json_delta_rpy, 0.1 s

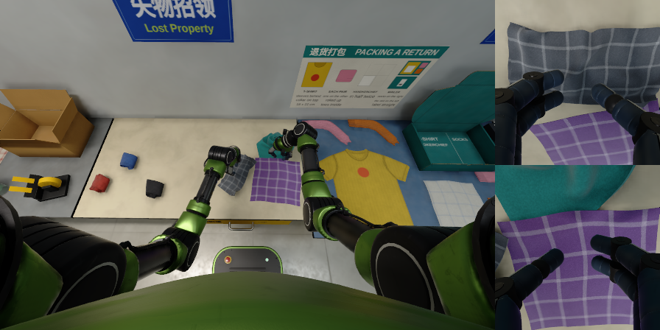R 605 -163 890, 7 -1 -100, -10 -99 0, 26, tips 0 -22 145, 12 21 147, -12 21 147. L 540 68 884, 0 -1 -100, 88 -47 0, 26, tips 0 22 146, 12 -21 146, -12 -21 146. Base. Head 0 62. Camera 99 -1 1754, 47 0 -88, 0 -100 0

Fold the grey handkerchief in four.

{}
